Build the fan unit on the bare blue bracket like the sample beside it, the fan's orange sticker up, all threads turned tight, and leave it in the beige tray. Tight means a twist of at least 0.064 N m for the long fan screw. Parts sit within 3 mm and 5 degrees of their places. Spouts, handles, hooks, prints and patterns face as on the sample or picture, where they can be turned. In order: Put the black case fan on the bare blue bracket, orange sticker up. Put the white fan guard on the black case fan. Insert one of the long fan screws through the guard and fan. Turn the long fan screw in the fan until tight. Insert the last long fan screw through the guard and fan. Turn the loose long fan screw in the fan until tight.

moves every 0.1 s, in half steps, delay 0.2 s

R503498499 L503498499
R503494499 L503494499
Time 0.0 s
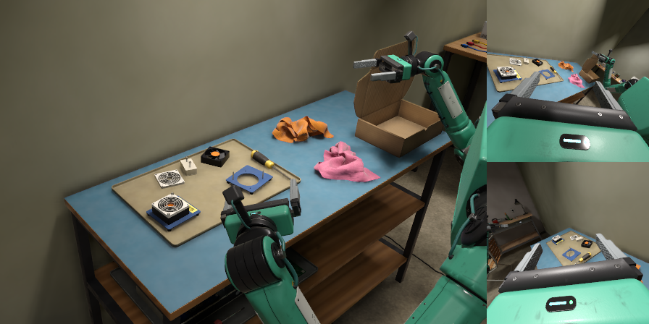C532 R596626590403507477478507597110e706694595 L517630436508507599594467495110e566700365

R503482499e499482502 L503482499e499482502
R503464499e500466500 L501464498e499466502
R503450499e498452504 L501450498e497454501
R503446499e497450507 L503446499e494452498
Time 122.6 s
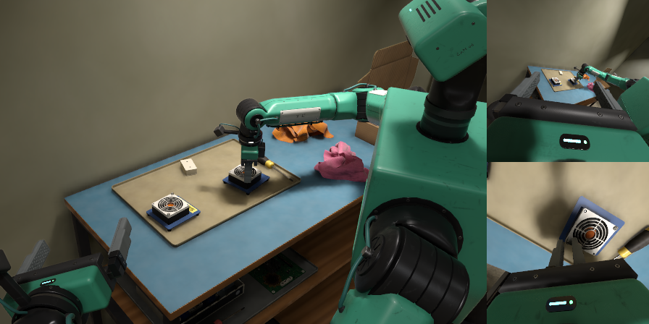C532 R513699543501600500489500599017e601644573 L453607372495507600594466507110e511677309

R502498501500394500500
R501498498500392500500
R501498498500392500500
R503500499498392499500
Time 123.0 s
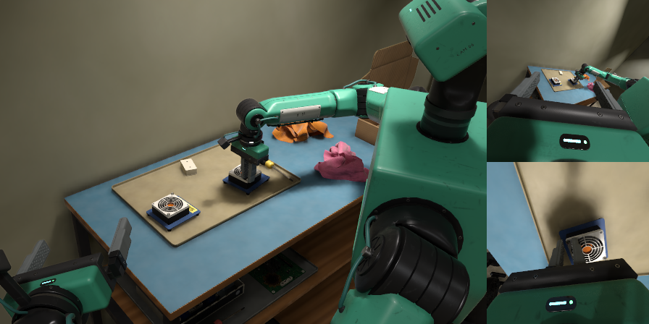C532 R513699543501600500422501563017e601641574 L453607372495507600594466507110e511677309

R503498499498392499500
R503498499500392500500
R500498500500392500500
R502498501500392500500
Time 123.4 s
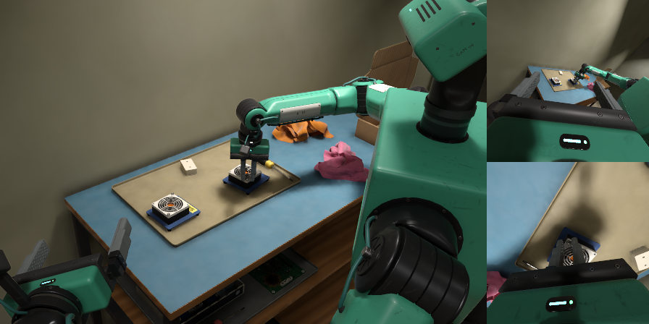C532 R513699543501600500401501488017e601639575 L453607372495507600594466507110e511677309

R503498499498392499500
R503498499498392499500
R500498500500394500500
R501498498500400500500
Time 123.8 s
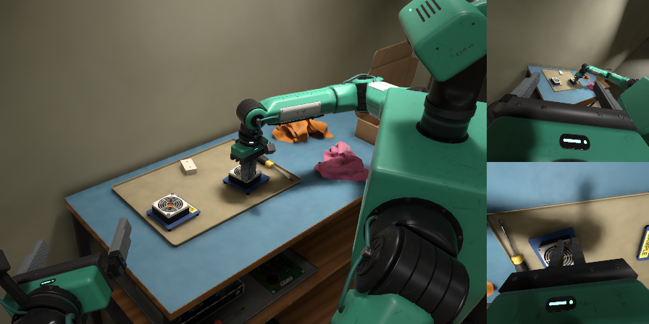C532 R513699543501600500439501421017e600637575 L453607372495507600594466507110e511677309

R503498499500436500500
R503498499499476502500
hold
R501498498500500500500
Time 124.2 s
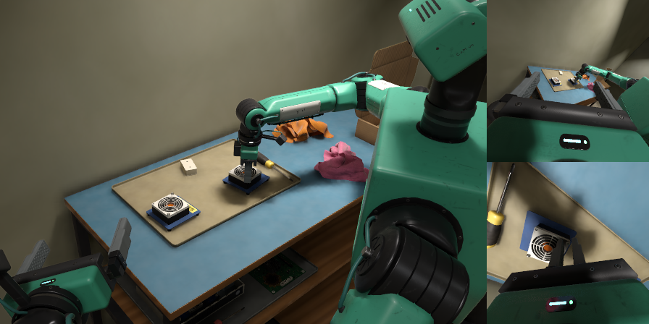C532 R513699543501600500500500400017e600636576 L453607372495507600594466507110e511677309

R500498500
hold
R500500500
R498500499500500500483
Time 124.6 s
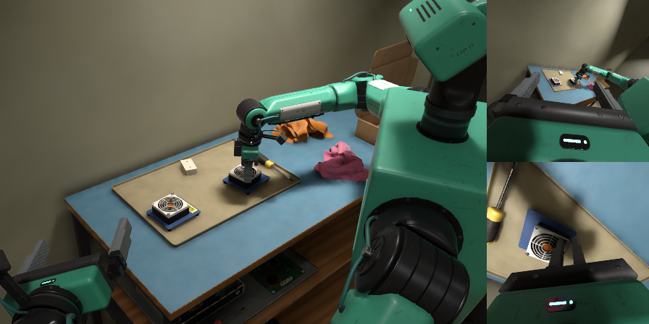C532 R513699543501600500502500400017e600636576 L453607372495507600594466507110e511677309

hold
hold
hold
R503498499500508500500
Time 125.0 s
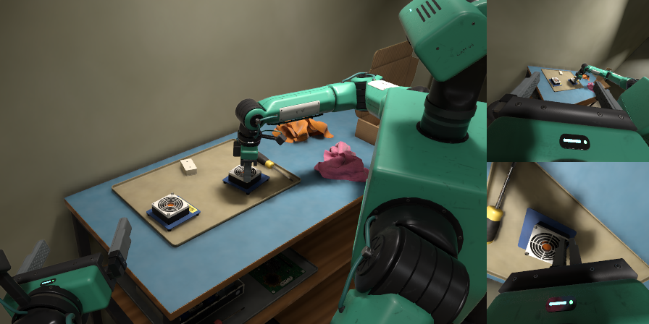C532 R513699543501600500502500400007e600636576 L453607372495507600594466507110e511677309

R503500499500540500500
R503500499500574500500
R501502498500590500500
R501502498502594501500
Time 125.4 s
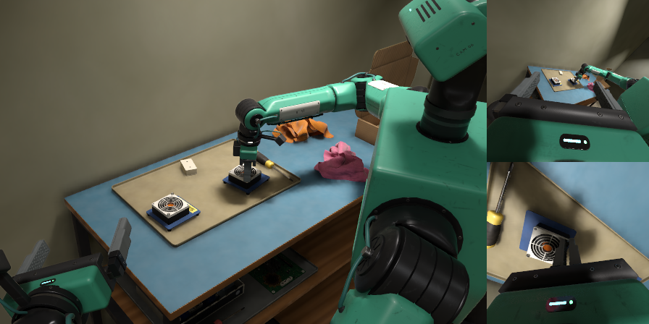C532 R513699543501600500483500401006e600637576 L453607372495507600594466507110e511677309

R501502498502594501500
R501502498500594500500
R501502498500594500500
R501502498500596500500
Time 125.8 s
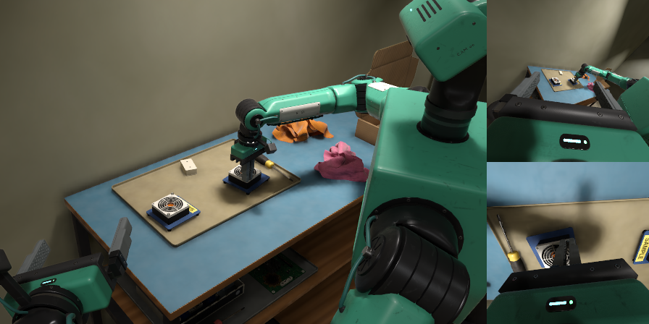C532 R513699543501600500430501429006e600638575 L453607372495507600594467507110e511677309

R501502498500596500500
R501502498500594500500
R501502498502594501500
R500502500502590501500
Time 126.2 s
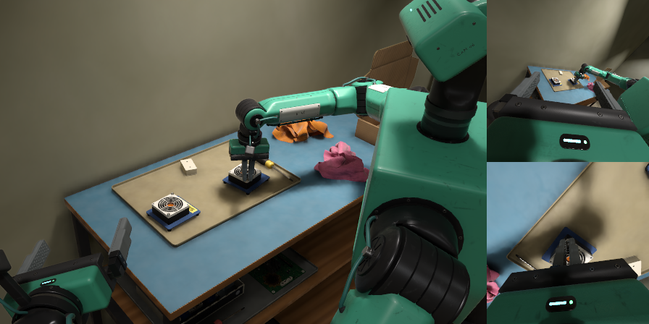C532 R513699543501600500400501490006e600640575 L453607372495507600594466507110e511677309

R500502500500570500500
R500502500499546502500
R500502500500534500500
R500502500500532500500
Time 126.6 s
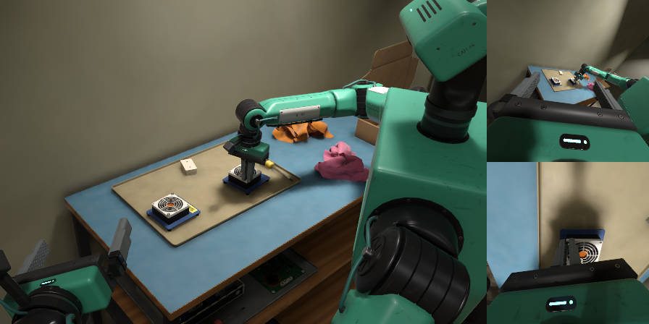C532 R513699543501600500413501550006e600642574 L453607372495507600594466507110e511677309

R500502500500530500500
R500502500500534500500
R500502500502556501500
R500500500502580501500
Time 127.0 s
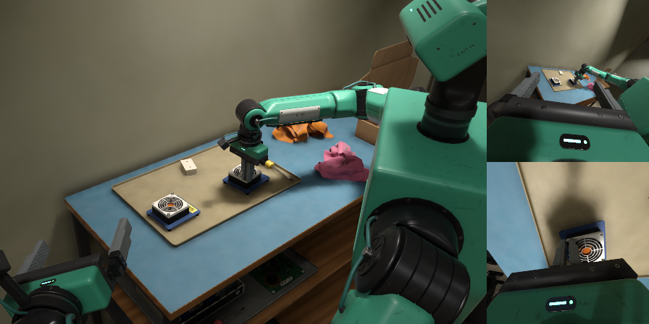C532 R513699543501600500428501569006e600643574 L453607372495507600594466507110e511677309

R500500500501592503500
R500500500501596503500
R502500501500594500500
R500500500500594500500
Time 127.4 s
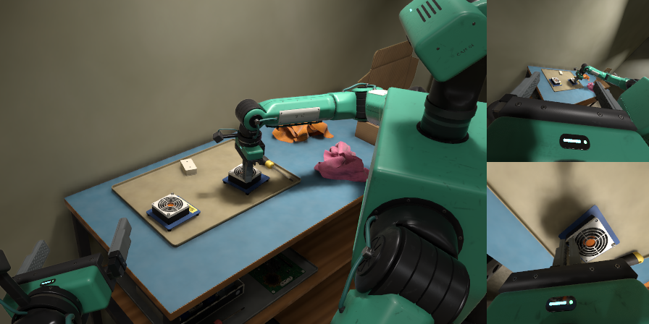C532 R513699543501600500473500596006e601644573 L453607372495507600594466507110e511677309

R500500500502594501500
R502500501502596501500
R502500501502596501500
R502500501502594501500
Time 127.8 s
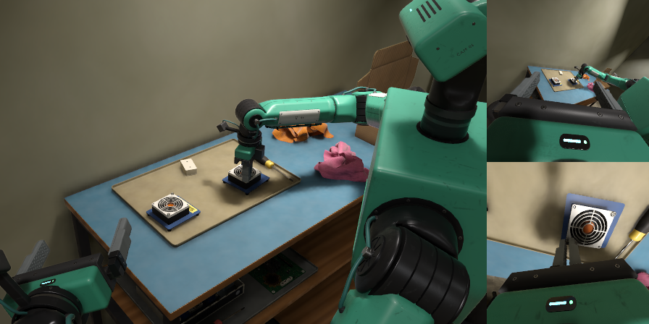C532 R513699543501600500540500592006e601647572 L453607372495507600594466507110e511677309

R502500501500594500500
R502500501500596500500
R502500501500596500500
R502500501502594501500
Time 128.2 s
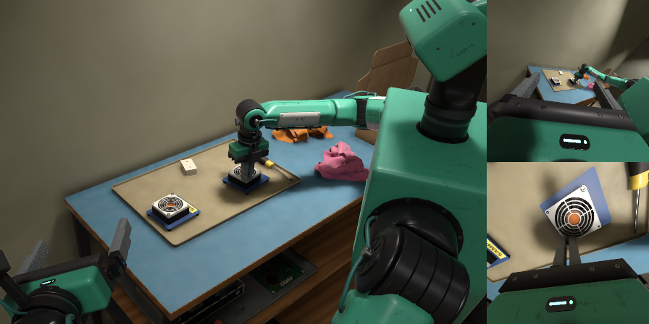C532 R513699543501600500590500544006e601650571 L453607372495507600594466507110e511677309

R502500501503594499500
R502498501500500500500
hold
hold
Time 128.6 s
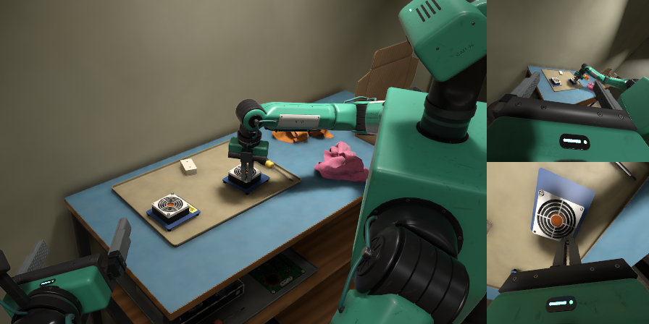C532 R513699543501600500597499476006e601654569 L453607372495507600594466507110e511677309

hold
hold
R501498498500502500500
R501500498500520500500
R503502499500536500500
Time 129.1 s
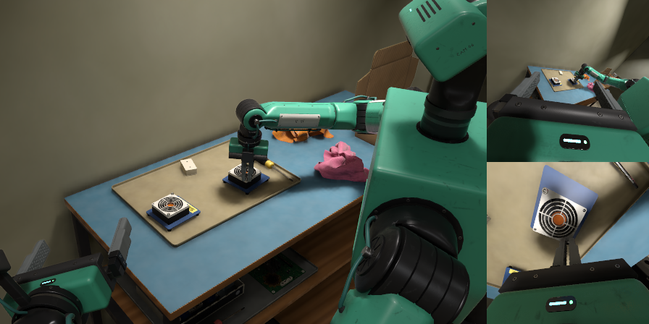C532 R513699543501600500600499493006e602653569 L453607372495507600594466507110e511677309

R503502499500528500500
hold
hold
R503502499500514500500
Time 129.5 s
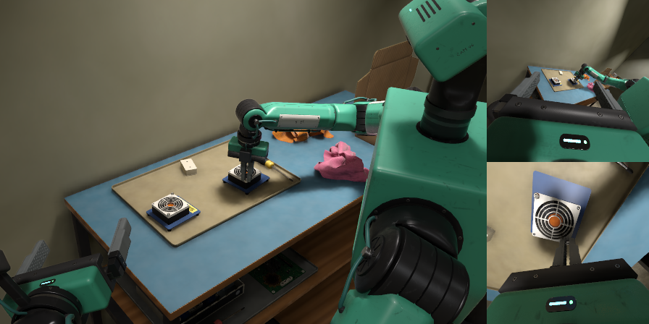C532 R512699543500600500597500476007e601654569 L453607372495507600594466507110e511677309

R503502499500526500500
R503502499500532500500
R503502499500532500500
R503502499500520500500
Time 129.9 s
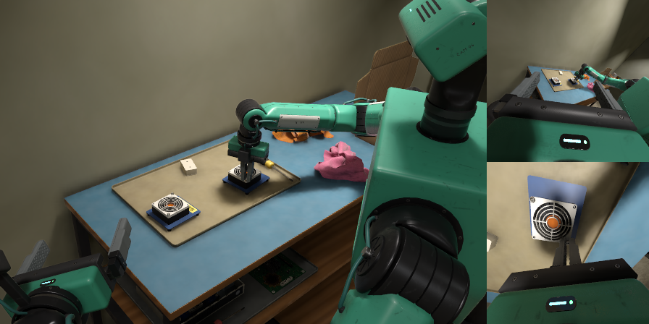C532 R512699543500600500593500464007e601655568 L453607372495507600594466507110e511677309

hold
hold
R503502499500516500500
R503504499500526500500
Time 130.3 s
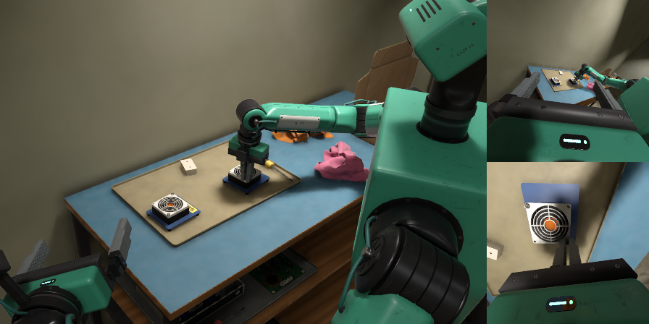C532 R512699543500600500589500454007e602656568 L453607372495507600594466507110e511677309

R503504499500520500500
hold
hold
R503502499498500499517
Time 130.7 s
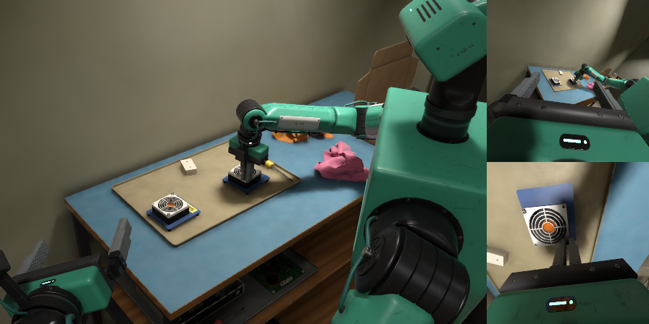C532 R512699543500600500582500443006e602657567 L453607372495507600594466507110e511677309

R503500499
hold
hold
hold
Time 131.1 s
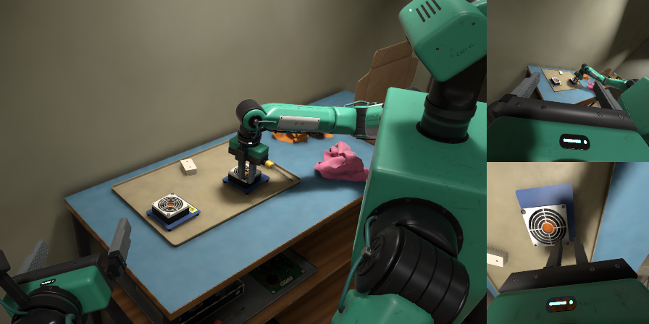C532 R512700543500600500582499443024e602657567 L453607372495507600594466507110e511677309

R503488499
R503476499502500501507
R500462500506494507500
R499454502510488513509
R502454501513482516500
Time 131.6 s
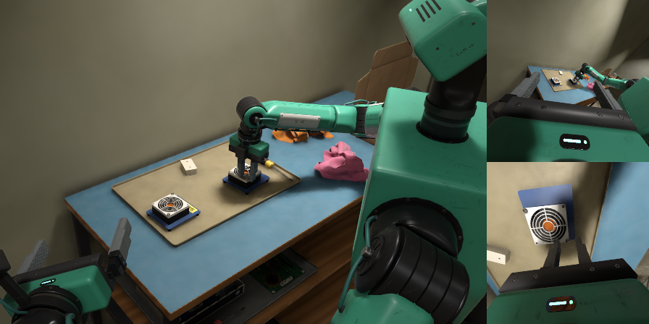C532 R512696543500600500582501443030e601656568 L453607372495507600594466507110e511677309

R505460498516480520510
R513464495517480522500
R524462490517480522509
R532464485515478521500
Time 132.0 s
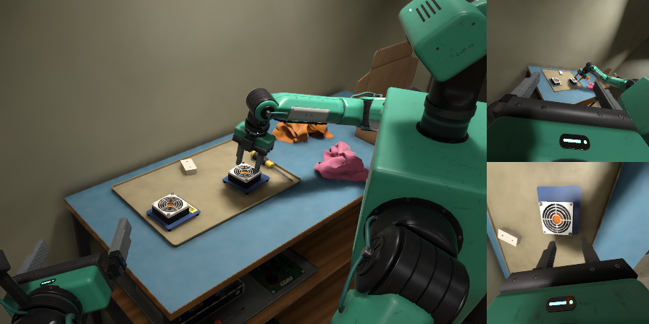C532 R513687543486599509588517455049e605651570 L453607372495507600594466507110e511677309

R536466483516478520508
R534468482516480520500
R529470484514482519503
R523478488509486515500
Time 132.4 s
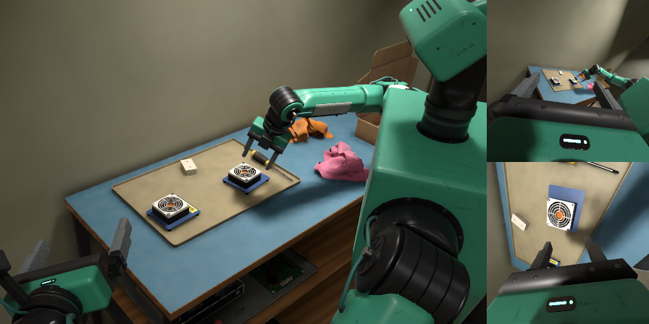C532 R519680540468593517589535472066e617639574 L453607372495507600594466507110e511677309

R515486491507490509500
R509494495
hold
hold
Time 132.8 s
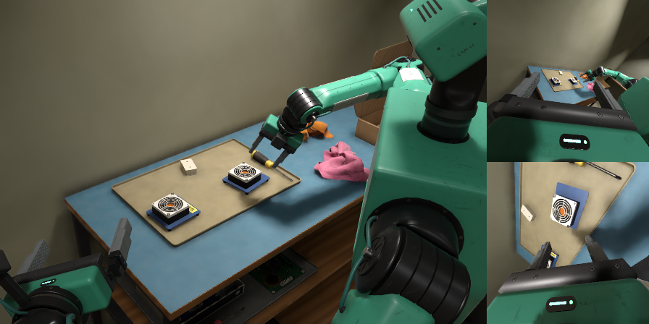C532 R523676538458588520587545483069e625623576 L453607372495507600594466507110e511677309

hold
hold
hold
hold
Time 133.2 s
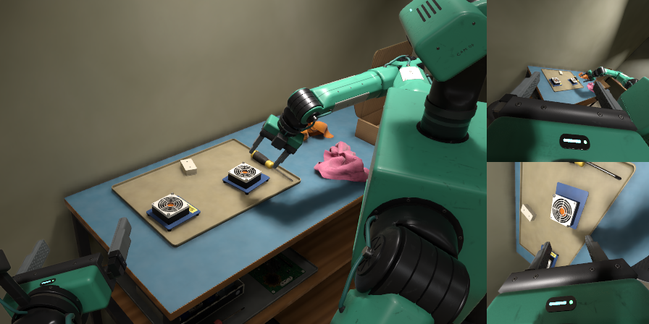C532 R523676538458588520587545483069e625621576 L453607372495507600594466507110e511677309

hold
hold
hold
hold
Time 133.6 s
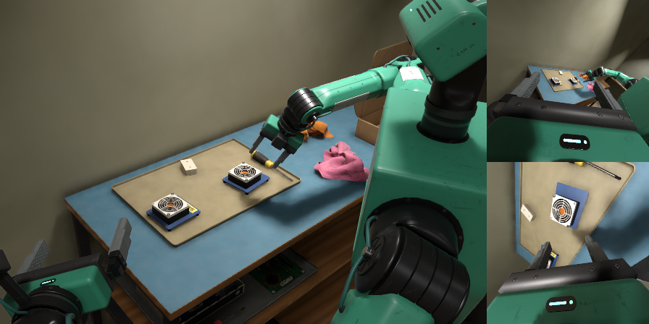C532 R523676538458588520587545483069e625622576 L453607372495507600594466507110e511677309

done
